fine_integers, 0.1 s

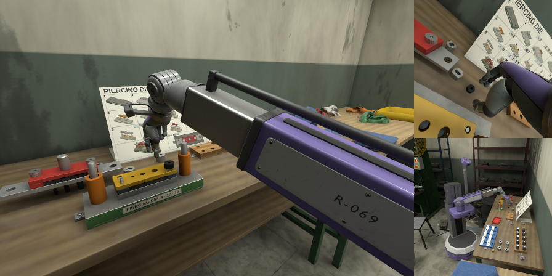R 422 587 90, 0 0 -100, 77 64 0, 42, tips 15 19 121, 23 76 123, 6 76 123, -9 30 75, -18 31 65. Base. Camera -103 337 323, 93 14 -33, 15 -99 0
42226,58689,8960,13318,28410,16,4162,1496,1930,12145,2323,7586,12307,627,7599,12279,-877,2998,7483,-1766,3150,6528,0,0,0

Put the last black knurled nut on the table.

40499,56855,10069,10791,29462,7,4201,1505,1893,12147,2320,7601,12305,624,7613,12276,-906,3068,7714,-1774,3262,6688,10,14,3
